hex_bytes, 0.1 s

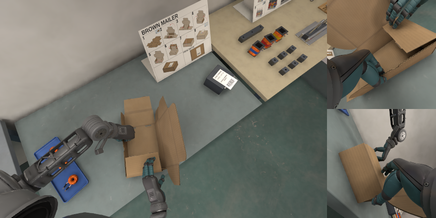R -34 753 10, 23 68 70, -58 -48 66, 86, tips 15 -3 124, 21 98 125, 4 97 125, -13 97 122. L -181 778 147, -20 98 -3, -96 -20 -18, 0, tips 15 -31 123, 20 -42 123, 3 -44 123, -12 -44 121. Base. Head 26 69. Camera 1619, 0 93 36, 100 0 0

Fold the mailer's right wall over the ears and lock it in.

7CE7E082D76B7827AA1ED800800800800800800800800800800800800800800800800800800FFF800800800800800800800800800800800800800800800800800
